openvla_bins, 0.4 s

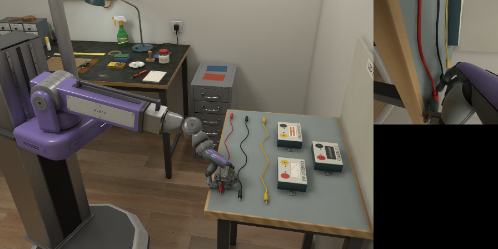R 112 215 1154, -9 96 -27, 98 4 -19, 5, tips 18 31 104, 18 64 104, 6 36 87, -8 32 78, -18 32 71. Base. Camera 800, -3 -85 -53

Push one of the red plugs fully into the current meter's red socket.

128 131 130 128 128 128 0 128 132 128 129 124 127 128 128 128 128 128 128 128 128 128 128 128 128
